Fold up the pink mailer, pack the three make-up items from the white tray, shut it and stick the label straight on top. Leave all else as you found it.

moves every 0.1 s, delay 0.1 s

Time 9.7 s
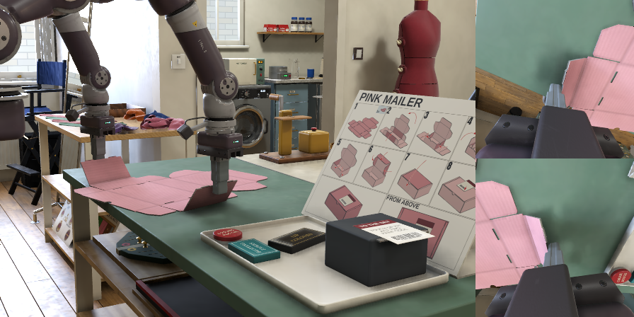C510 R492578571500600500573500431000e456465549 L403578655500600500573500431000e375462630

R509505489 L488506509
hold
R500499499
hold
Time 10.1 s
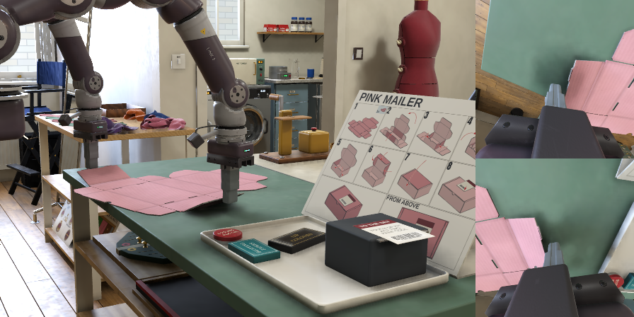C510 R496580567500600500573500431000e458467547 L400580658500600500573500431000e374463632

R497497500 L501497499
R484484503 L507485495
R469471507500498500500 L515474489
R456472509500487500500 L523474483
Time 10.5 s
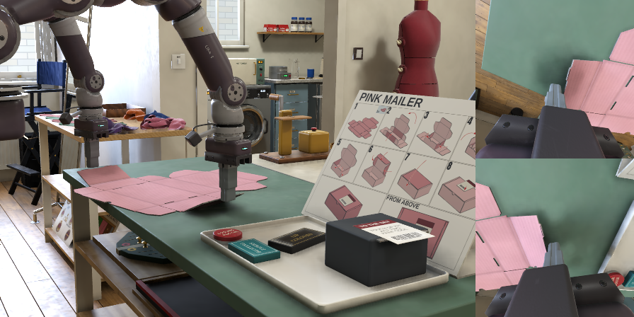C510 R491576568500600500573500432000e453459548 L402576657500600500573500431000e375459629

R447481510500475501500 L530481480500500500512
R445489512500468501500 L534488479
R445495513500466501500 L535493478499500500521
R444498513500465501500 L536497477
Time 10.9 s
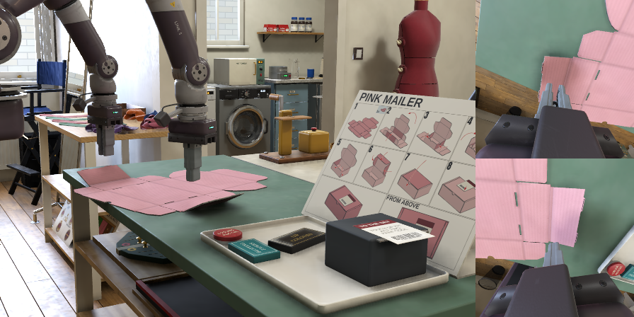C510 R470568573501600500593500463000e442449554 L415569648499600501573501431027e381457622

R443500513499465501500 L536499477500500499520
R443502513499465501500 L535501477
R443504513500464501500 L534503477500500499519
R444506514501464501500 L535507477
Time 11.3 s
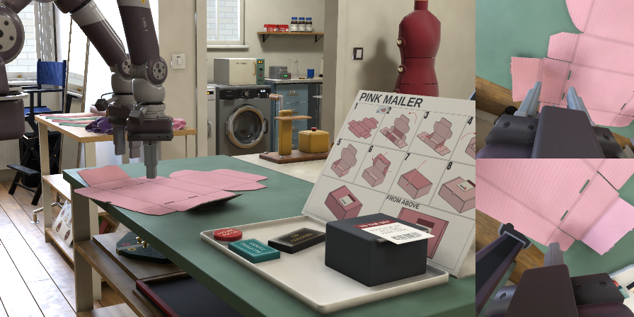C510 R446569579500600499599500514000e429446562 L431569639499600501573501431067e389462615

R445509514500465501500 L534510478499500499508
R448512515500466501500 L530512480
R452515516500468501500 L525514484
R462516514500478501500 L517516488
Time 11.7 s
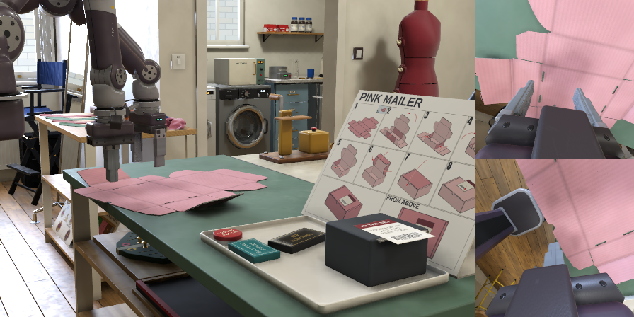C510 R424574585500600500579500561000e415449572 L445574630499600500573501431080e397473610

R473515512501489501500 L510516493
R485510506 L504511497
R495503502500499500500
hold
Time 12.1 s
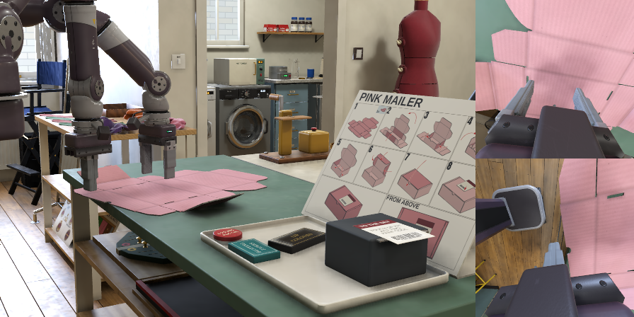C510 R415579589500600500569500572000e410453576 L449579627500600500573500431080e398478609

R499499500 L499499499
hold
R499501500 L500500499
R501507501 L500508498
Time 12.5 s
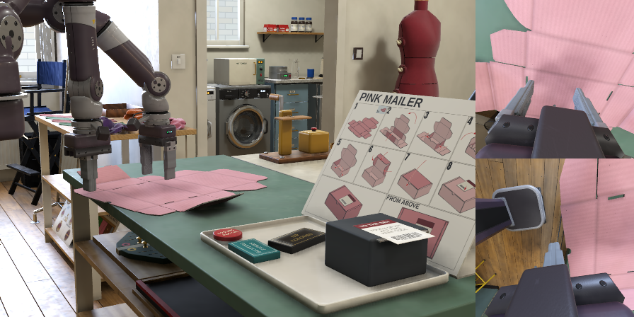C510 R414579589500600500569501573000e410453576 L449580627500600500573500431080e398478609

R502514503 L500516497
R502515504 L499517498
R502512503 L499514499
R502509501 L499510499501501500500
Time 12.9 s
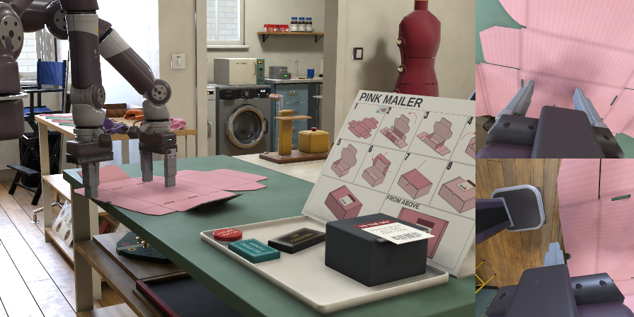C510 R416585591500600499569501572000e412459579 L449586627500600500573500431080e399484609

R501507501 L499507498
R502504503 L499508498
R504500504
R505499504
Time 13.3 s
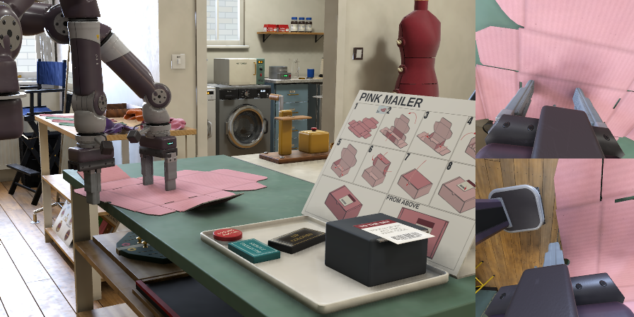C510 R416587592500600499569501572000e413461580 L449586627500600500572500431079e400485609

R505499504 L498508498500500500500
R504496503
R503493503
R503491503
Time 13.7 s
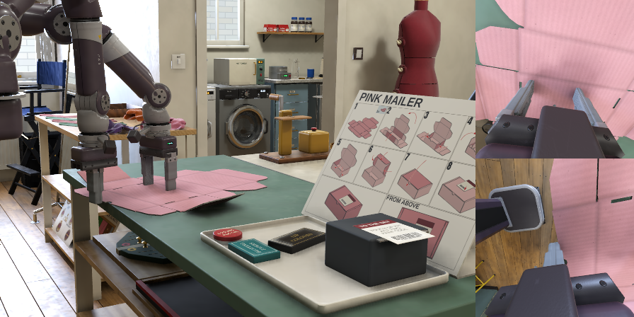C510 R417586592499600499569502572000e413461579 L450586627500600500573500431079e399485609

R503490503
R504489504
R504487504
R505485505
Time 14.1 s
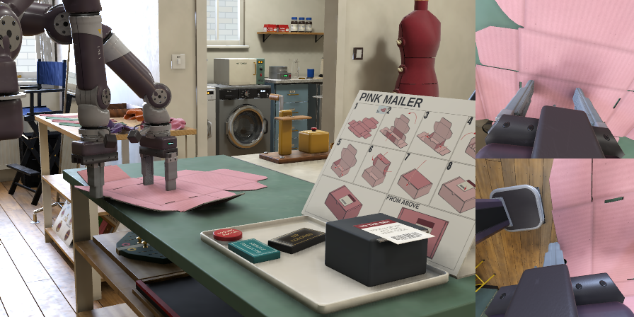C510 R418583593499600499569502573000e413457578 L450586627500600500573500431079e399485609

R506484506
R507485507
R507486508
R508487509
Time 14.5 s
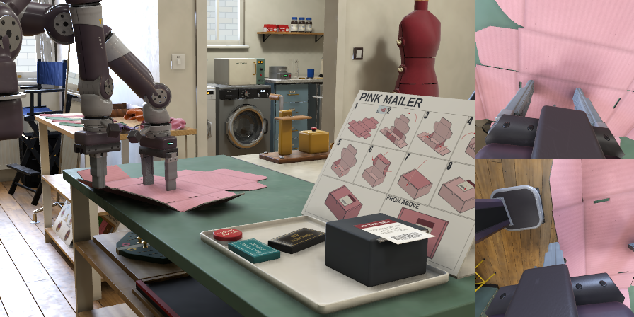C510 R419577595499600499569502573000e413453576 L450586627500600500573500431079e400485609

R509488510
R510489510
R509491510
R506494507
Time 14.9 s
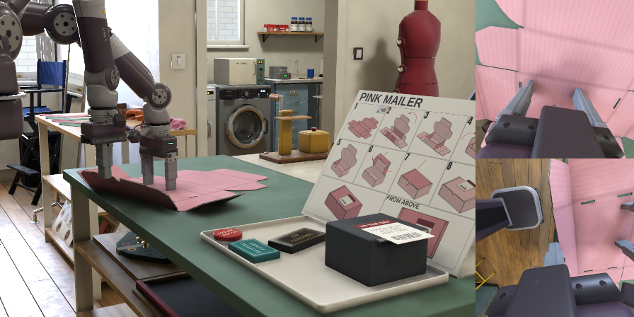C510 R423572598499600499569501573000e414450574 L450586627500600500573500431079e400485609

R502498502
R495502492503500498500
R490506481503500497500
R492509474503500497500
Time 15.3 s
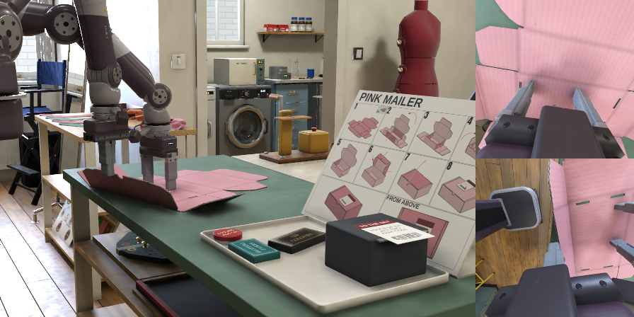C510 R422573597501600501569499573000e413450574 L450586627500600500573500431079e400485609

R496510472503500497500
R502511472503500498500
R507512473503500498500
R513513475502500497500
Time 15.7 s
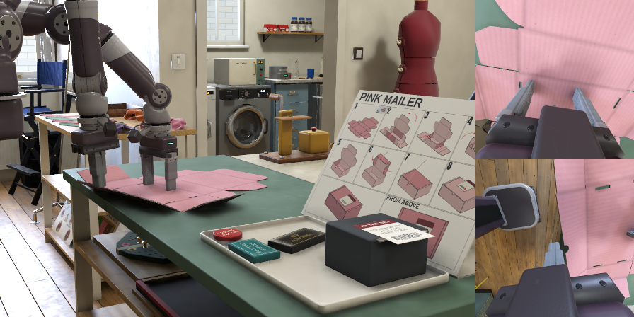C510 R421577585504600506569493572000e413453565 L450586627500600500573500431079e400485609

R517513477502500497500
R521513482502500497500
R522512488502500497500
R514507494
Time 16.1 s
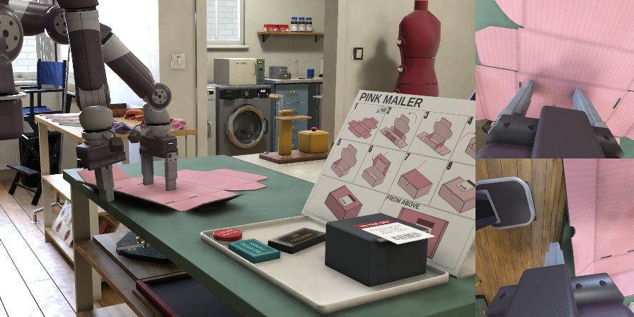C510 R429583577508599510568487572000e415460554 L450586627500600500573500431079e399485609

R505502497
hold
hold
R500497500
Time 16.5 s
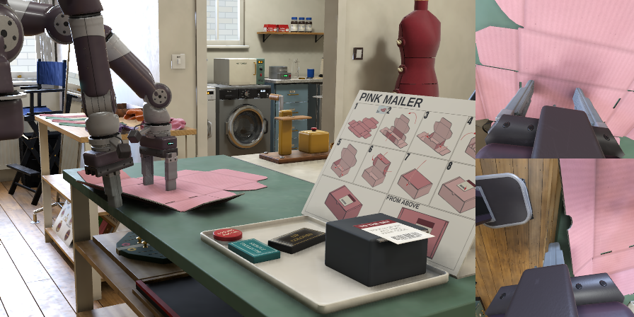C510 R432585576509599510568486572000e416461553 L450586627500600500573500431079e399485609

R501495500
R504497503
R507499506
R506499506
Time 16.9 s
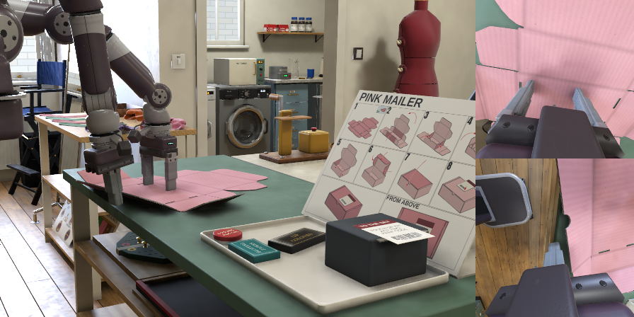C510 R433583577509599510568486572000e417460555 L450586627500600500573500431079e399485609

R503498504
R503495503
R503492503
R505488505
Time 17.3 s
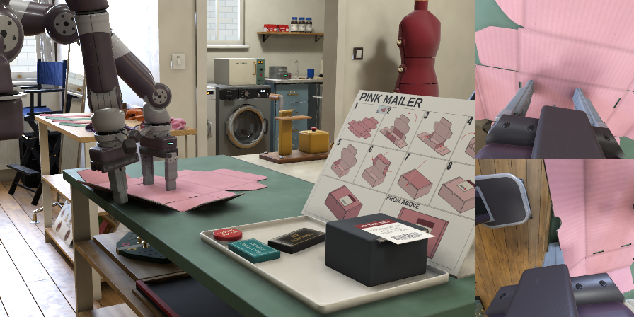C510 R435582579509599510568486572000e419458557 L450586627500600500573500431079e399485609

R508486508
R509486510
R511487512
R514489515
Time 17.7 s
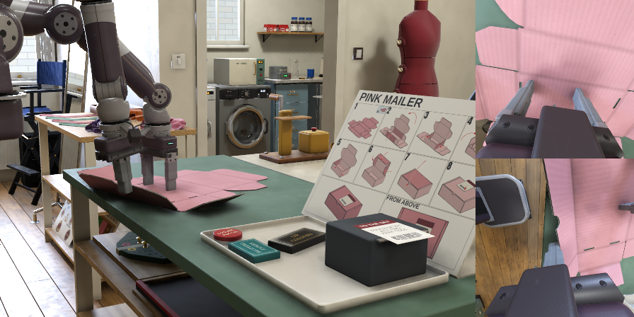C510 R438576582509599510568487572000e422452561 L450586627500600500573500431079e399485609

R516490517
R517493518
R517497518
R516501517
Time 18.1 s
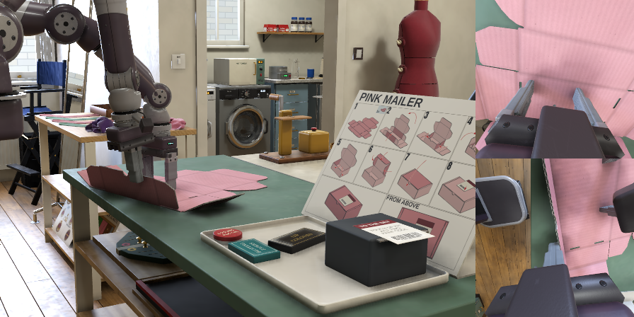C510 R444573589509599509568487572000e428449567 L450586627500600500573500431079e399484609

R516504517
R515507517
R515509516
R512511513
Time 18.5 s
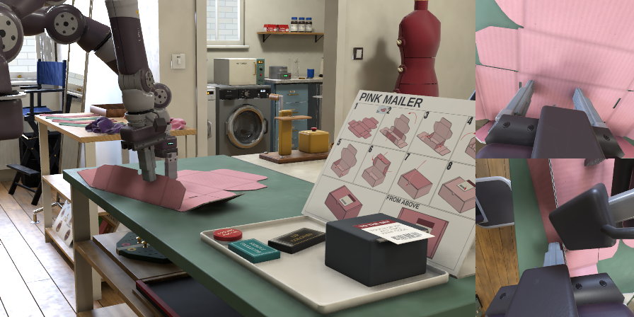C510 R450575595509599509568487572000e431453571 L450586627500600500573500431079e399484609

R510510510
R507506507
R504503504
R496494496
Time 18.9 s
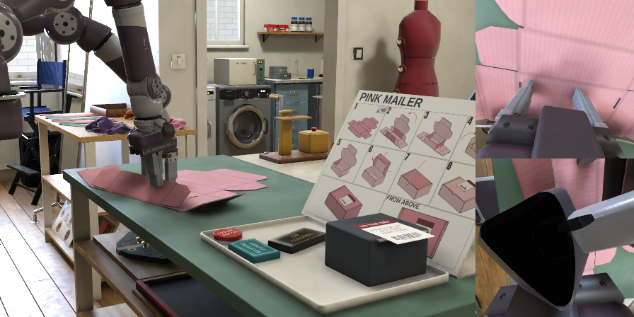C510 R452578598509599509568487572000e432456572 L450586627501600501573500431079e399485609

R488486487
R482484480 L497508498
R478486476
R483491482e490488491
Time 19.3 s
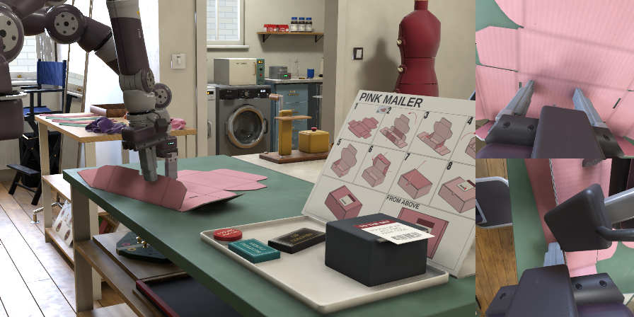C510 R447572592510599510568486572000e428448567 L450586627500600500573500431079e400484609

Re496495497
R497500498
hold
R499500499
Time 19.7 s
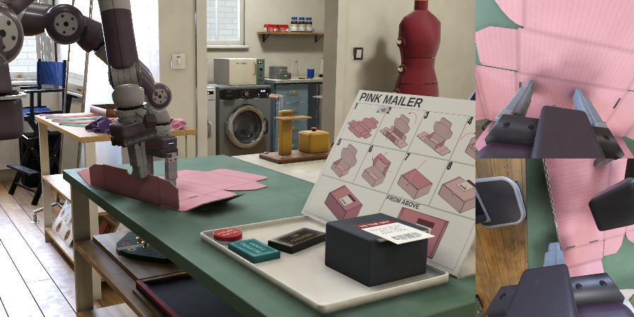C510 R444571589509599510568486572000e427447566 L450586627500600500573500431079e399484609

hold
hold
R495504484502500502500
R489508469504500504500
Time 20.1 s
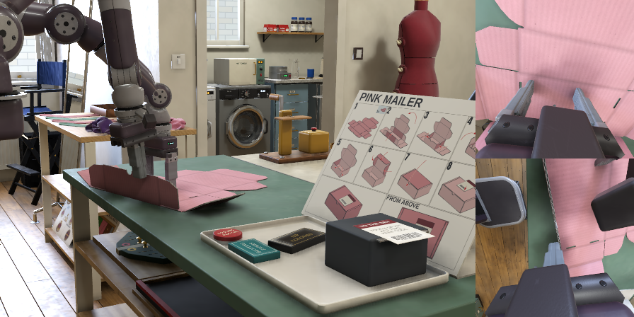C510 R443571588509599510568486572000e427448565 L450586627500600500573500431079e400484609

R490511459504500504529
R497516455504500505500
R505519458504500506540
R513518468504500505536
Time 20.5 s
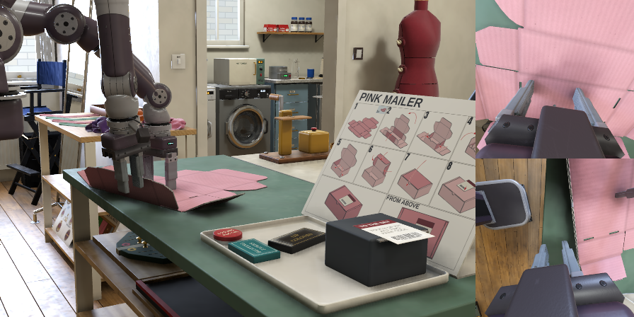C510 R441577570502599517569486571044e435452552 L450586627500600500573500431079e399485609

R519511482503500503500e526512483
R522502494
R522495502
R519493507
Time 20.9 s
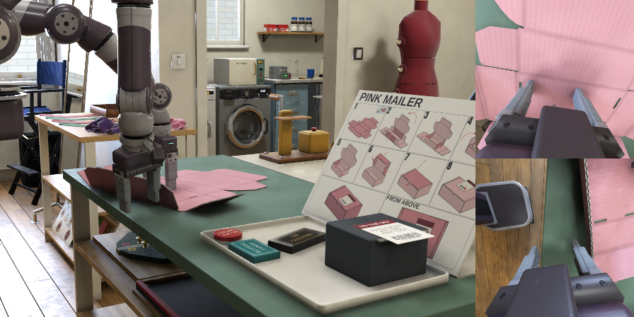C510 R449580564498598521569486571065e445455548 L450586627500600500573500431079e399484609

R516494509
R513495511
R510494514
R508493518
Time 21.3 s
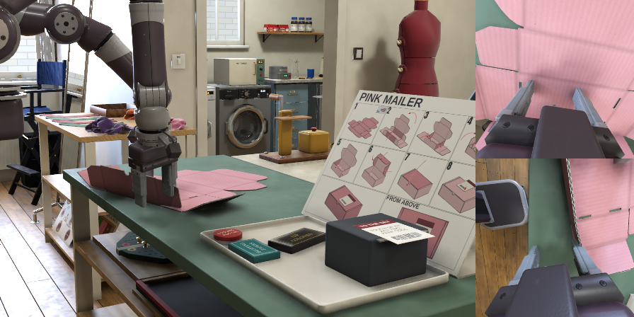C510 R456578568498598520569487571065e447453550 L450586627500600500573500431079e399484609

R504493522
R498493524
R492495524
R487497521
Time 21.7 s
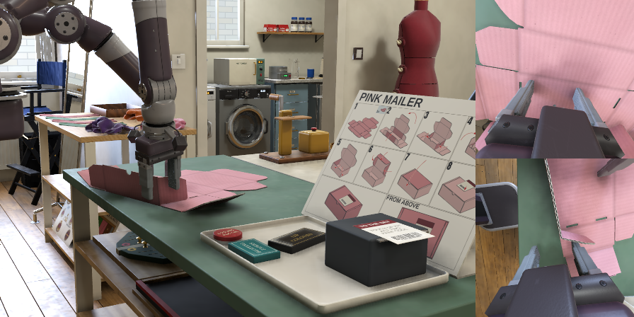C510 R456576577498598520569487571065e444452557 L450586627500600500573500431079e399484609

R482499517
R479501512
R481502507501500500484
R490501504
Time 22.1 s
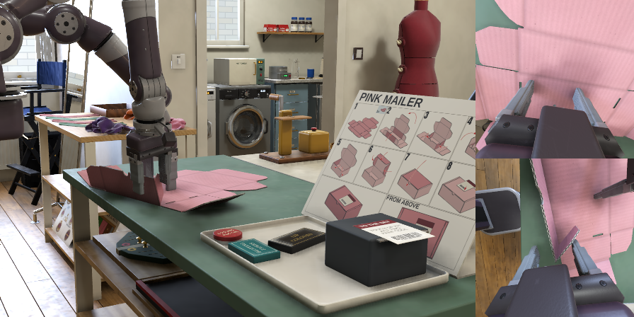C510 R449576584498598520570487571062e438452561 L450586627500600500573500431079e399484609

R498501503500499500483
R501500504
R502500505500500500484
R502500504
